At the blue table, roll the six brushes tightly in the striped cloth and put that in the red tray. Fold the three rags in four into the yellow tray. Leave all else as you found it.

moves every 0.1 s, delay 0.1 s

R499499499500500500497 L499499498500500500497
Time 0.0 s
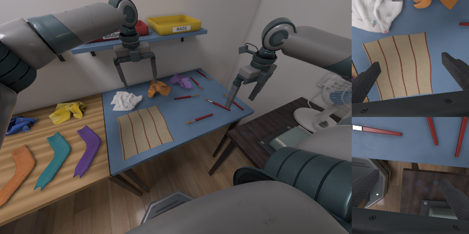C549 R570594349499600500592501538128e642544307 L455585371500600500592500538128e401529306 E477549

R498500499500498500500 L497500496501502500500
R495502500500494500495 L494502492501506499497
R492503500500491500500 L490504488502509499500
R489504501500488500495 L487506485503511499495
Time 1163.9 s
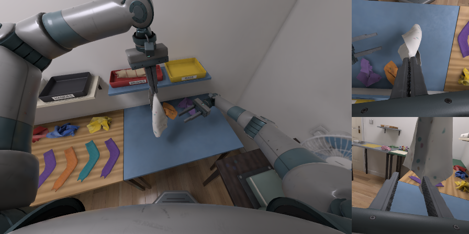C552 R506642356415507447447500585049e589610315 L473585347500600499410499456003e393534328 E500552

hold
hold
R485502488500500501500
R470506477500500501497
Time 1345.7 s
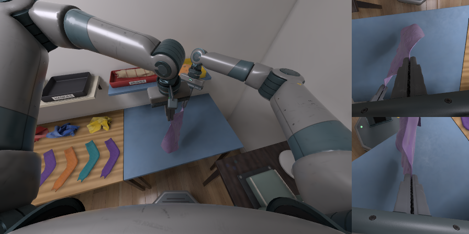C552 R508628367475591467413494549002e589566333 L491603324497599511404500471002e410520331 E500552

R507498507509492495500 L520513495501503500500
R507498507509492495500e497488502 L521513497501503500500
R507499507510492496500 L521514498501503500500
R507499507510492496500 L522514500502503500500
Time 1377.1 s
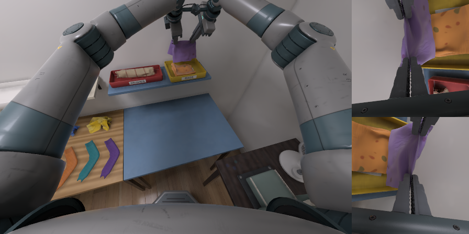C552 R521568443468578554481439577004e583535334 L496568437502578563519561423004e434536337 E500552

hold
R499498498
hold
hold
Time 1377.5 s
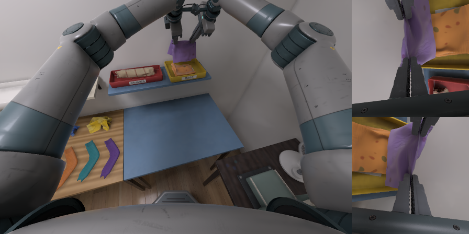C552 R520568443468578554481439577004e583535334 L496568437502578563519561423004e434536337 E500552

hold
hold
R499501503501500500500 L499501504501500500500
R499504509502500500500 L499503510502500501500
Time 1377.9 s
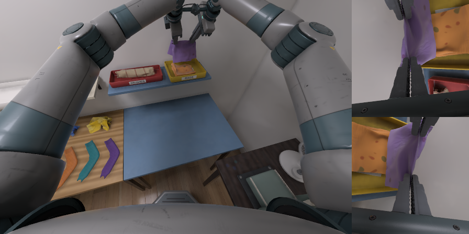C552 R520568443468578554481439577004e583535334 L496568437502578563519561423004e434536337 E500552

R499507516503500501500 L499507516503500501500
R499508519503500501500 L499508518503500501500
R498509517503500501500 L499509517503500501500
R498510514503500500500 L499509514503500500500
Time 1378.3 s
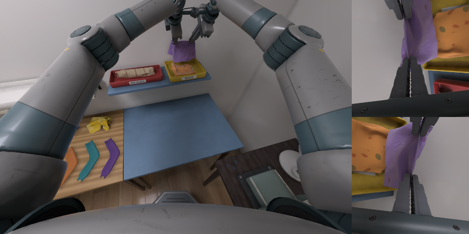C552 R520571449467576556481437575004e579537335 L496571443501576565518564425004e437538338 E500552

R498511509503500500500 L498511510503500500500
R499513506503500500500 L497513506
R498514502 L498514503502500500500
R498513500502500501500e496508503 L498513501
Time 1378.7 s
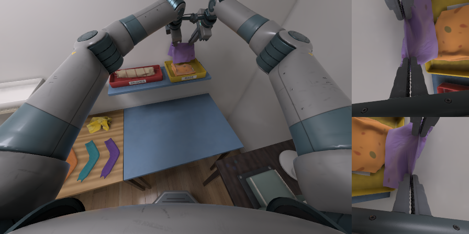C552 R520575453467574558481434573004e575540336 L495575447501574567518566427004e440541338 E500552

R499509497 L499510497
R501507494500500500500 L500507493
R502505489 L501505489
R502504486498500499500 L502504487499500500500e499501500
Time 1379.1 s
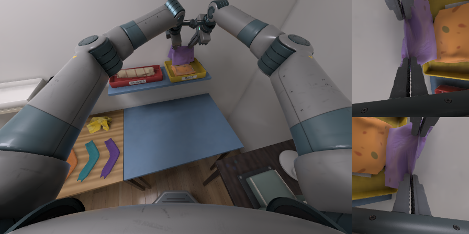C552 R520579453467573559482433572004e577543336 L495579446501574568518566427004e438544338 E500552

R503505484 L503505485498500500500
R504506484497500500500 L503506484497500500500
R504508482497500500500 L503508482497500499500
R503509481497500500500 L504509481497500499500
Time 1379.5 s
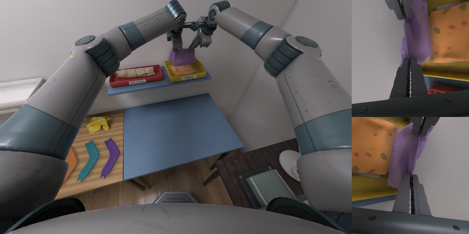C552 R521581448467575557481435574004e583543335 L497581442501575566518565426004e435544338 E500552

R504511480497499499500 L503511481497500499500
R503512480497499499500 L504512480497500499500
R504513480497500499500 L504514480497500499500
R504515480497500499500 L504515480497500499500
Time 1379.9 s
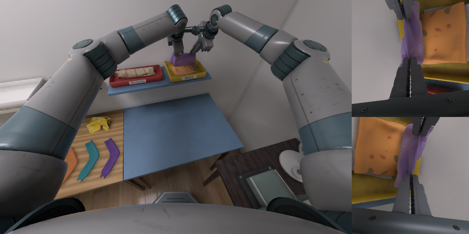C552 R523586442468578554480438576004e589545333 L498586435502577563519562424004e432546338 E500552

R505516480497500499500e510505497 L503517481496500499500
R504518480496500499500 L503517481496500499500e497510500
R503517482496500499500e506506498 L503518482496500499500e499510501
R502516483496500499500 L503516483496500499500e499507500
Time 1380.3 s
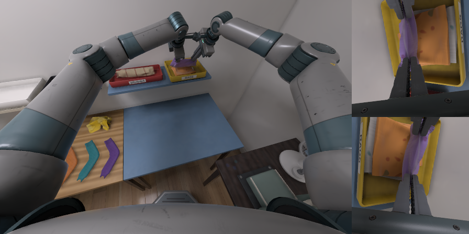C552 R525593435469580551480442579004e594547331 L500592429503580560520558421004e430550338 E500552

R502517485496500499500 L502517485496500499500
R503514488497500499500 L501513488497500499500
R502511490 L501512490497500499500
R501510491498500499500 L501511491
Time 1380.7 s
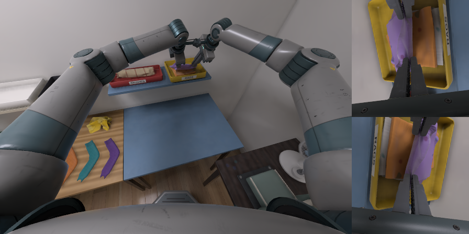C552 R526598431470582548480445581004e597549330 L501598424504582557521555419004e428552338 E500552

R500508492 L501509492498500500500
R500506494498500500500 L500507494
R500504496 L500503496
hold
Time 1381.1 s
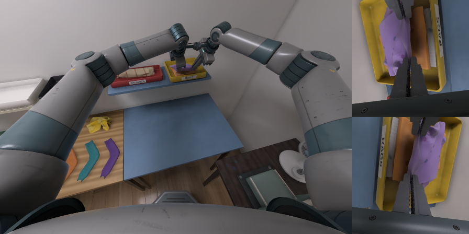C552 R526602429470584546479447582004e598551330 L501602422504584555521553418004e428554338 E500552

L499499498
hold
R499498498
hold
hold
R499499498 L499499498
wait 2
R500501496 L499501495
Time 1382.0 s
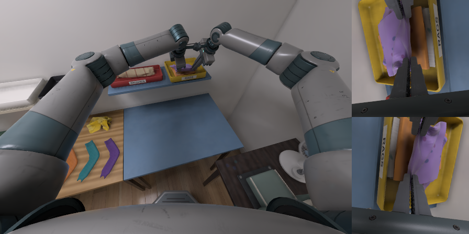C552 R526602428470584546479447583004e598551330 L501602422504584555521553418004e428555338 E500552

R501503493 L500503493
R501505491 L501504491
R501504491 L501504492
R500502494 L501503494
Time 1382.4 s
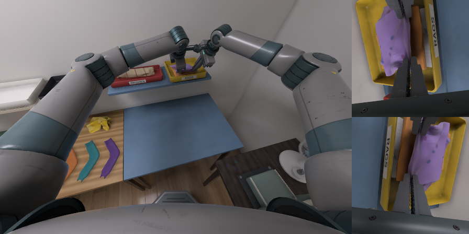C552 R527604427470584546479447582004e600552329 L502603420504584555521553418004e427556338 E500552

hold
L499500498
hold
R499499498
hold
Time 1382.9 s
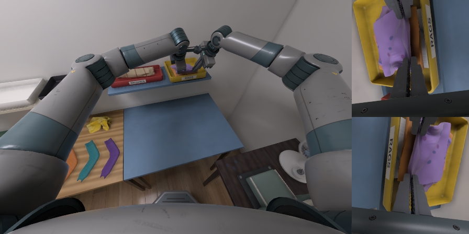C552 R527604426470584546479447583004e601552329 L502604419504584555521553418004e427556338 E500552

R499499498500500500510 L499498498500500500506
R499498500500500500505 L499498500
R498498502500500500506 L498497502500500500510
R498497504 L498497504
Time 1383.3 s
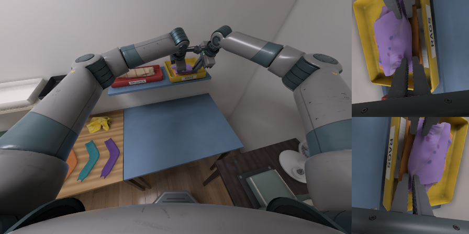C552 R527604426470584546479448583013e601552329 L502604420503584555521553418020e427556338 E500552

R497496504501500499505 L498496504500500500506
R497495503 L498496503
R498495501 L498495501
R500494499500500500500 L499494499
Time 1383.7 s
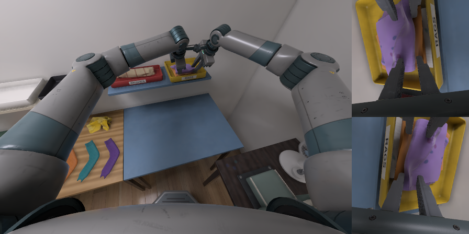C552 R526603428470584546479447582026e599552330 L502603421503584554520553418026e428556338 E500552

R500492497 L500492496
R501489494 L501489493
R501488491e503492498 L501487491
R502486489 L501486490
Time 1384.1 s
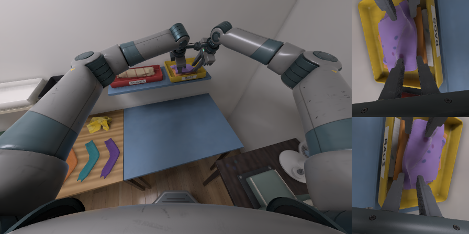C552 R527601427470584546479447582026e599551329 L502600420503584554521553418026e428554338 E500552

R501485489 L501485490
R501482490 L501483490
R501480490499500500500 L501480491499500499500
R502478490498500500500 L501478490
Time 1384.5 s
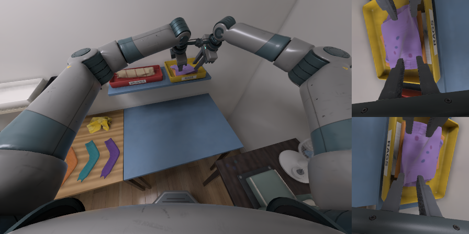C552 R527596424470584546479447582026e602547328 L503595417503584555521553418026e427552338 E500552

R501477490498500499500 L501477490498500499500
R501479491498500499500 L501479491498500499500
R500483492498500499500 L501483492498500500500
R500489495 L500489495
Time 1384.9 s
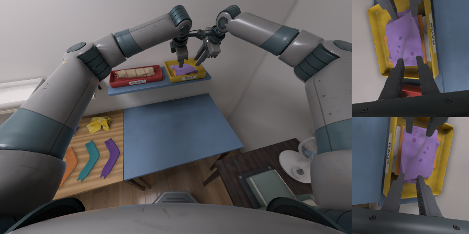C552 R528588421471585544479449584026e603543328 L503588414504585553521551416026e427548338 E500552

hold
hold
hold
R501498498 L498503500500501500494
R505496498500499501500 L498506502501502500486
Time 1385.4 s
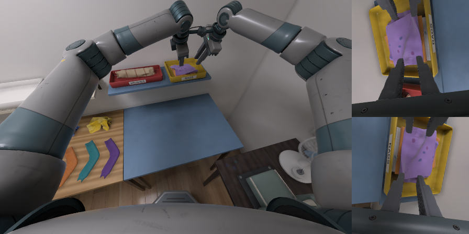C552 R528586420471585543479450584026e603542327 L503586414504585552521550416026e428546338 E500552

R508495498 L497510505
R510495498499499502500 L497511506502502500495
R511495498 L497513507502502500500
R511495498 L496514508502502500495
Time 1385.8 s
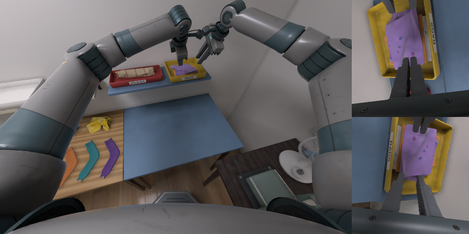C552 R531585420469585543478450584026e605542327 L503589416505585553519551416003e427549338 E500552

R508495497500499501500 L496515508501502500500e499509500
R505496498 L496515508501502500500e500506500
R502497498 L497515508e503509500
L497516508e504510500
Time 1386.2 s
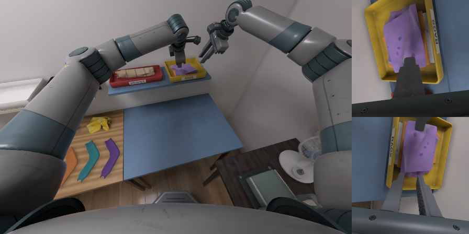C552 R534584420468585542478450584026e607542325 L502595419506584554517552416000e426551338 E500552

L498516508
L497515508
L498512508
L498510508
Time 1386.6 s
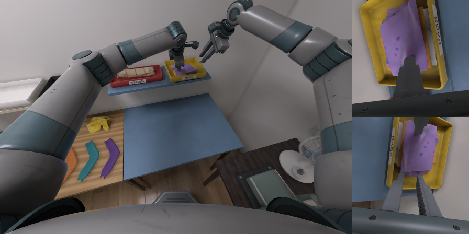C552 R535583420468585542478450584026e607542325 L501601423506584554516552416000e427554338 E500552

R499499498 L498507508
L499505508
L499502509
L498501510501500500500
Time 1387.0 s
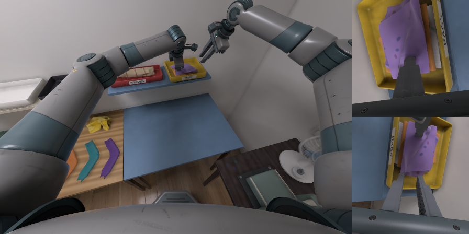C552 R535583420468585542478450584026e607542325 L501604426507584554516553416000e429556338 E500552

L498500511
L498499512
L499499512502500500500
L498498512
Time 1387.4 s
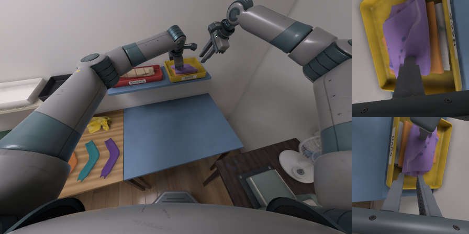C552 R535583420468585542478450584026e608542325 L501605431506584554516553417000e432556338 E500552

L499499513
L499499513502500500500
L500499513
L499499513
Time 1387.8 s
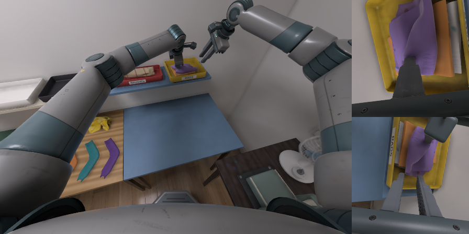C552 R535583420468585542478450584026e608542325 L501605436506583556516554418000e435556339 E500552

L499498511
L500497508501500500500
L500494504
L500489501
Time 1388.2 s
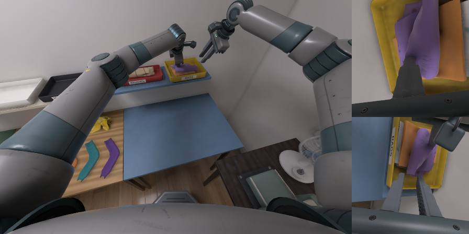C552 R535584420468585542478450584026e607542325 L501605441506582557516555418000e440556338 E500552

L499483499
L499479497500500500510
L499476492500500500508
L499474485499500500517
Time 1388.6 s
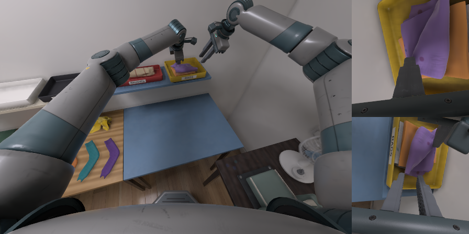C552 R535583420468585542478450584026e607542325 L501600441506582557516556418000e441553339 E500552

L498473476
L498472470498500500514e483485499
L498475470498500500500
L498480474498500499500
